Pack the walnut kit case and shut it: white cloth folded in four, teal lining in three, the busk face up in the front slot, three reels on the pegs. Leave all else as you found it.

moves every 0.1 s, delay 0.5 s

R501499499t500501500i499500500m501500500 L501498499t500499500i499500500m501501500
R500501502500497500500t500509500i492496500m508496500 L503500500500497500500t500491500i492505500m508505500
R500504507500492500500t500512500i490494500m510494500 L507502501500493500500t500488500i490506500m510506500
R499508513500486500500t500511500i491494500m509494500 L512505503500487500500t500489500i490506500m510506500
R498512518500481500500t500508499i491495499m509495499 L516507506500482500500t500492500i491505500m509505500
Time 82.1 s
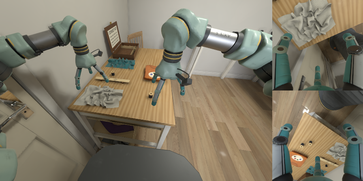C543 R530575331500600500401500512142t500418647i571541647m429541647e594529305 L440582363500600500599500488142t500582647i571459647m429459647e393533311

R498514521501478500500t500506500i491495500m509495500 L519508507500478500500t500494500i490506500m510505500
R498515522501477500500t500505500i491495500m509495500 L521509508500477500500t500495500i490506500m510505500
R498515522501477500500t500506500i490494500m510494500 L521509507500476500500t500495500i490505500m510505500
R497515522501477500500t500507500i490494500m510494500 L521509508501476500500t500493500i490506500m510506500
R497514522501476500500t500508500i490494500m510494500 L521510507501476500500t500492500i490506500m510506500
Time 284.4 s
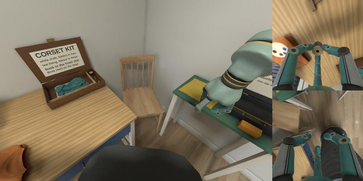C543 R569580313502599517489517402040t500472647i524514647m476514647e631530272 L313600300500600500431500572026t500521645i518490645m482490646e356548245

B542491425
B539492431
B534494438
B529495447
B524496456
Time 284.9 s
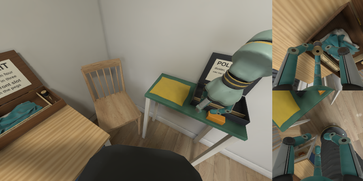C543 R569580313502599517488517402040t500472647i524514647m476514647e629529273 L312600300500600500431500572026t500521645i518490645m482490646e354548237

B519497467
B513498477
B506499489
hold
hold
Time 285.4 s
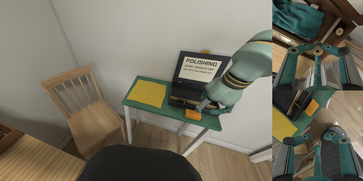C543 R568580312502599517489517402040t500472647i524514647m476514647e630529271 L312599299500600500431500572026t500521645i518490645m482490646e355548243

hold
hold
L502499502500501500500
hold
hold
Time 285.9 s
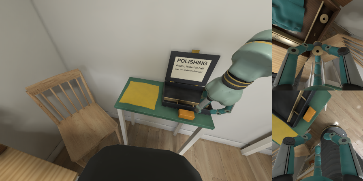C543 R568579313502598517489517402040t500472647i524514647m476514647e630529272 L312600299500600500431500572026t500521645i518490645m482490646e355548244

hold
hold
hold
hold
L497498493500499500500
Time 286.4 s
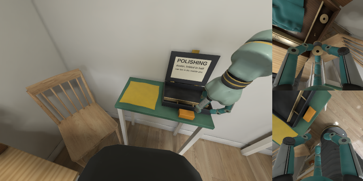C543 R569580313502599517489517402040t500472647i524514647m476514647e630529272 L312600300500600500431500573026t500521645i518490645m482490646e355548244

L493498487500498500500
L492497487
L496498492
L500498497500499500500
hold
L501498499
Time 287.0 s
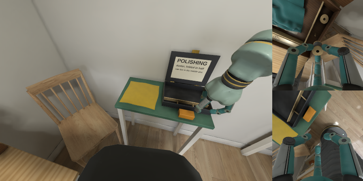C543 R569580313502599517489517402040t500472647i524514647m476514647e630529272 L311600299500600500431500572026t500521645i518490645m482490646e355548244

L501499499
L500507499
L501517498
L500526498
L500530498
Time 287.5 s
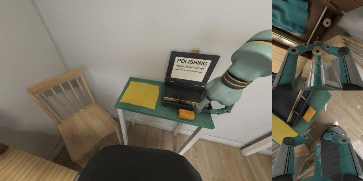C543 R569580313502599517489517402040t500472647i524514647m476514647e630529272 L310600297500600500430500571026t500521645i518490645m482490646e355548243

L500529498
L501524499m513508494
L501514499
L501505499
hold
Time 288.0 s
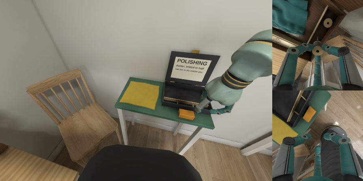C543 R569580313502599517489517402040t500472647i524514647m476514647e630529272 L310606297500600500430500571026t500521645i518490645m482490646e355549243

hold
L501499499
L501501499
L501503499
L501504499
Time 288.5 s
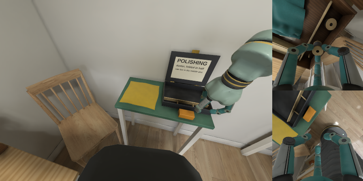C543 R569580313502599517489517402040t500472647i524514647m476514647e630529272 L309614296500600500430500571026t500521645i518490645m482490646e355550243

L501505499
L501505499
L501506499
L501506499
L501506498
L501505499
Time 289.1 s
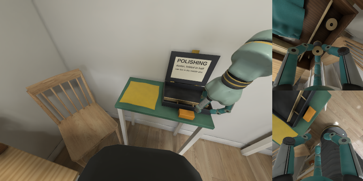C543 R569580313502599517489517402040t500472647i524514647m476514647e630529272 L309616296500600500430500571026t500521645i518490645m482490646e355550243

L501505499
L501505499
L501503499
L501501499
hold
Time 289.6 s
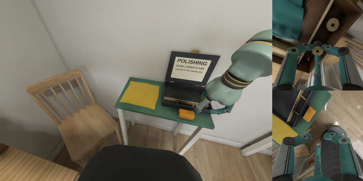C543 R569580313502599517489517402040t500472647i524514647m476514647e630529272 L310619296500600500430500571026t500521645i518490645m482490646e355551243

hold
Li488507494m513507494
L501497498t500495498i494503498m506503498
L501496498t500501500i501500500m499500500
L501495498t500502500i501499500m498500500
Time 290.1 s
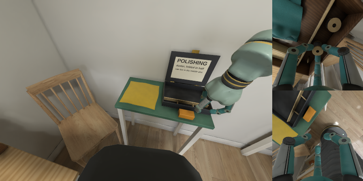C543 R569580313502599517489517402040t500472647i524514647m476514647e630529272 L310621296500600500430500571026t500521645i518490645m482490646e355551244

L502491498t500503500i502499500m497499500
L502486497t500504500i503498500m497498500
L504477497t500509500i508495500m491495500
L507471496t500508501m492495500e500497491
L515464494500497500500t500506501i506496501e500495485
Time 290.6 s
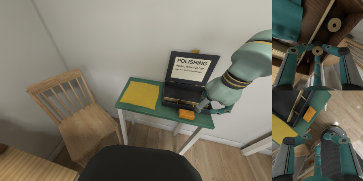C543 R569580313502599517489517402040t500472647i524514647m476514647e630529272 L310621296500600500430500571029t500523646i520489646m480489646e355551243

L523464492500492500500t500503501e501494478
L531476490500486500500e501496474
L536493490500482500500i501499500
L534505491500482499500t500501500
L528508493500484499500
